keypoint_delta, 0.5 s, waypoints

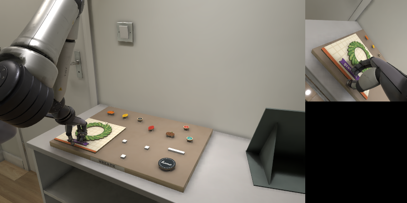R -277 448 710, -4 100 -9, 44 10 89, 21, tips 13 22 104, 20 56 105, 6 56 105, -8 34 53. Base. Camera 495, 0 38 92, 100 0 0

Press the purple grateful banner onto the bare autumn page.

R500506500498499496502501504t500500500i500500500m500502501r500499502 B500500500
